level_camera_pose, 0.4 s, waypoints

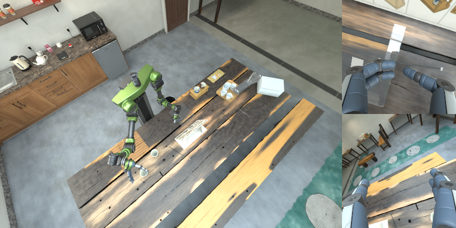R -319 1176 82, 58 51 -63, -81 37 -45, 126, tips 0 -75 146, 12 74 147, -12 74 147. L -15 1757 801, 20 98 -6, -62 8 -78, 14, tips 0 16 129, 12 -15 131, -12 -15 131. Base. Camera 1850, -6 89 46, 100 6 0
R420794270558551437419537455126t500500500i500500500m500500500 L496939450520598494438508422014t500500500i500500500m500500500 B500500500

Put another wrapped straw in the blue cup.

L480945436500600500426500433014i500500499
